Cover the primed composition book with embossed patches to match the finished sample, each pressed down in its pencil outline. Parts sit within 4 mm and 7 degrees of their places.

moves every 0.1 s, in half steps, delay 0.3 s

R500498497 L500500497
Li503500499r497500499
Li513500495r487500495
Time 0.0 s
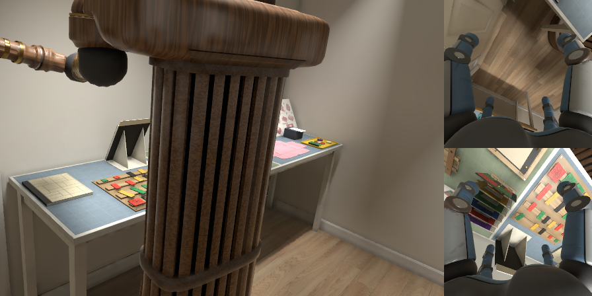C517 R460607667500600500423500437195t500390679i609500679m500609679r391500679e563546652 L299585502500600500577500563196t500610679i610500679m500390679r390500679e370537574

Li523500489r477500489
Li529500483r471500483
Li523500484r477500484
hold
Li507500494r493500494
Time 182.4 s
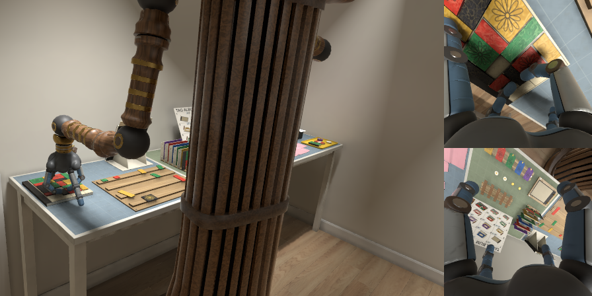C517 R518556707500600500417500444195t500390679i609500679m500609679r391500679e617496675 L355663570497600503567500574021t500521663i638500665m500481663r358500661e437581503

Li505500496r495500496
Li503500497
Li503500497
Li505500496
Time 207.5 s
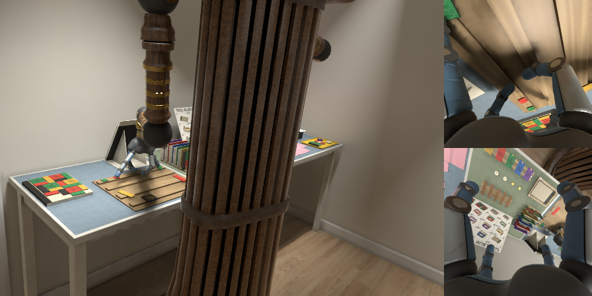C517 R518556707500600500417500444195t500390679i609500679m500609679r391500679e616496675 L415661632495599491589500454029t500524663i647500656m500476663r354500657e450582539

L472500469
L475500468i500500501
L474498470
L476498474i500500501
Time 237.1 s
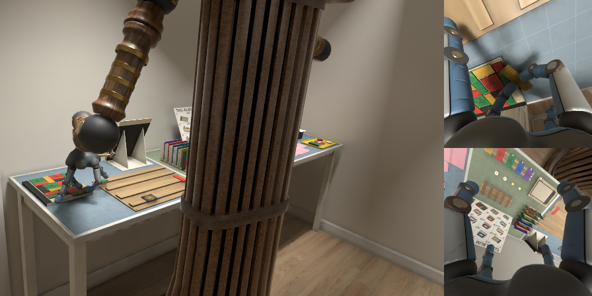C517 R518556707500600500417500444195t500390679i609500679m500609679r391500679e616496675 L374657566500600500592500461018t500518663i638500664m500481663r362500665e422569474

L452512478
L477508488
hold
hold
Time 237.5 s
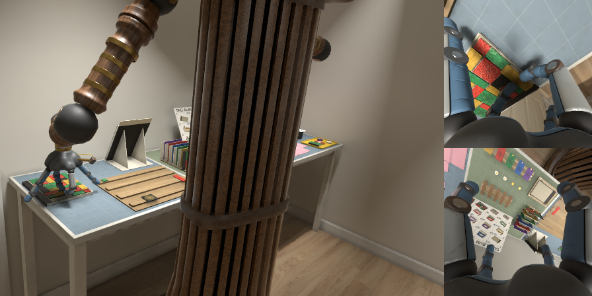C517 R517556707500600500417500444195t500390679i609500679m500609679r391500679e617496675 L358659560501600500574500433018t500518663i638500664m500481663r363500665e408563471

hold
L501508498500502500500
L499518497
L499516497
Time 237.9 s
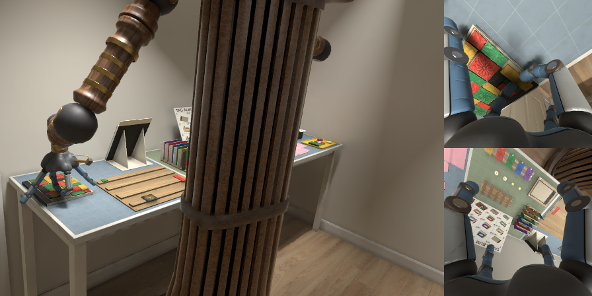C517 R518556707500600500417500444195t500390679i609500679m500609679r391500679e617496675 L356660559500600501575500434018t500518663i638500664m500481663r363500665e407563472

L501510498t500499500i503500498r497500497
Li501500499m500501500r499500499
Lt500501500i499500500m500499500r499500500
Lt500502500i499500501m500498500
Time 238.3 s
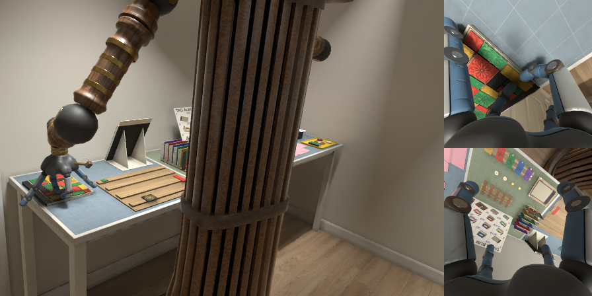C517 R518556707500600500417500444195t500390679i609500679m500609679r391500679e617496675 L356663559500600501574500433018t500518663i638500664m500481663r363500665e407563472

Lt500503500i498500502m500497500
Lt500503500i503500498r495500496
Li505500496m500498500r493500495
Li507500494r493500494
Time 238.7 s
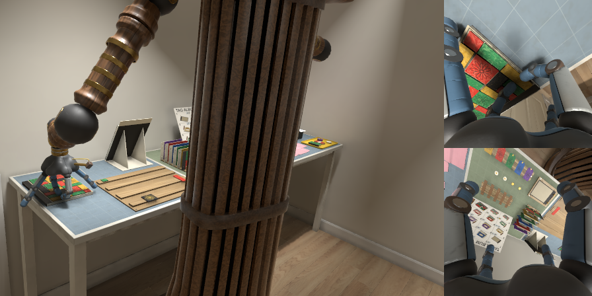C517 R518556707500600500417500444195t500390679i609500679m500609679r391500679e617496675 L356663559500600501574500433020t500519663i639500664m500480663r363500665e408563473

hold
Li504500497r497500497
Lr495500496
hold
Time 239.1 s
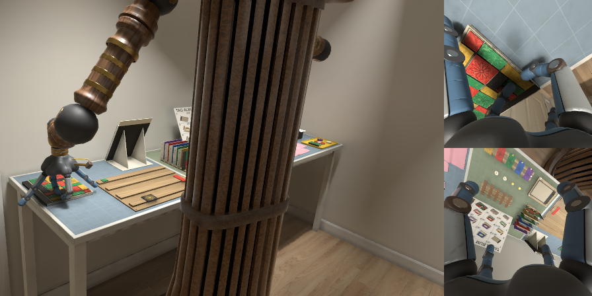C517 R518556707500600500417500444195t500390679i609500679m500609679r391500679e617496675 L356663559500600501574500433025t500522663i643500660m500478663r357500661e408563473

hold
L501494498t500495500m500506500r499500499
L501492498
Lt500495500
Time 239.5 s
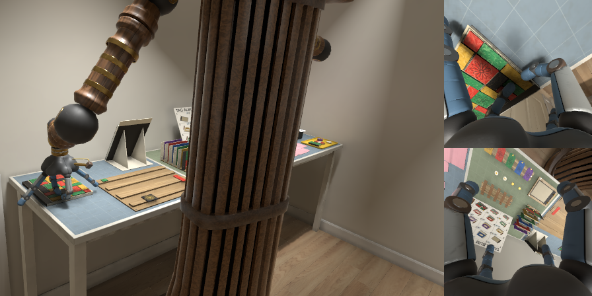C517 R518556707500600500417500444195t500390679i609500679m500609679r391500679e617496675 L356663559500600501574500433025t500522663i645500658m500477663r354500658e408563473

Lt500495500m500506499
L499504497t500497500m500503499
L501510498t500499499i499500501r502500502
L501512498t500498500i501500500m500502500r501500500
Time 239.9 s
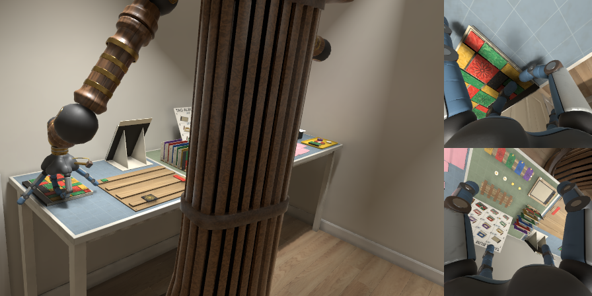C517 R518556707500600500417500444195t500390679i609500679m500609679r391500679e617496675 L356662559500600501574500433014t500516663i646500658m500483663r354500657e408563472

L501510498t500499500i499500501m500501500r501500501
Li498500502r501500501
Li498500502r499500499
hold
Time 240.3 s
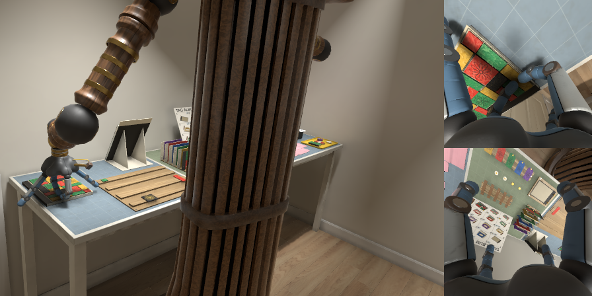C517 R518556707500600500417500444195t500390679i609500679m500609679r391500679e617496675 L356664559500600501574500433007t500513662i646500657m500487662r356500659e408564473

hold
L498492499t500504503m500496503
L496476500t500518511i501500499m500480511r499500499
L490450501t500532515i502500498m500461515r498500498
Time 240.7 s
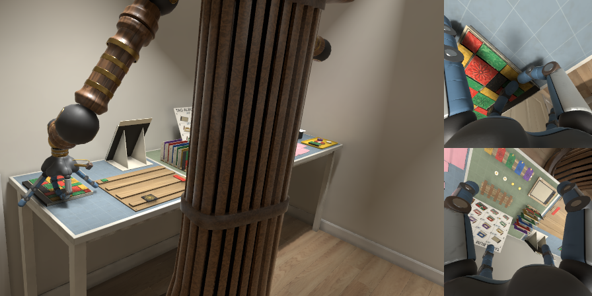C517 R518556707500600500417500444195t500390679i609500679m500609679r391500679e616496675 L357664559500600501574500433006t500513662i644500660m500487662r356500660e408564473

L483430506t500537512m500458513e478486494
L474418508t500529507i503500497e469484498
L468412511t500520503e466486505
L462410512t500508501e462486510
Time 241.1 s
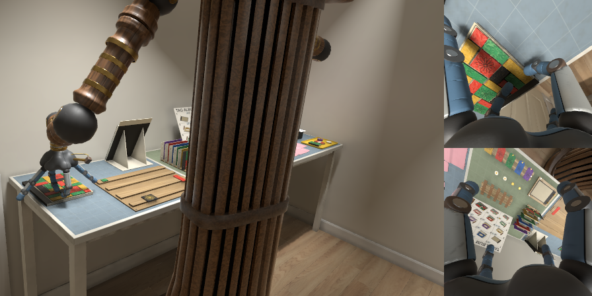C517 R518556707500600500417500444195t500390679i609500679m500609679r391500679e616496675 L355656559500600501574500433055t500536675i644500660m500462675r355500658e407563472

L460412513t500502499
L461420514
L467428513
L474446508
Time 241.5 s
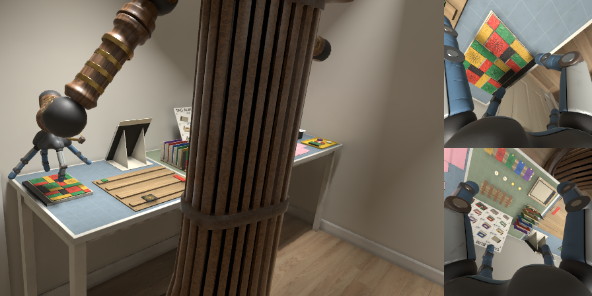C517 R518556707500600500417500444195t500390679i609500679m500609679r391500679e617496675 L347637562500600501574500433101t500561680i643500660m500441678r354500657e400559471

L484466504
L492482502
hold
hold
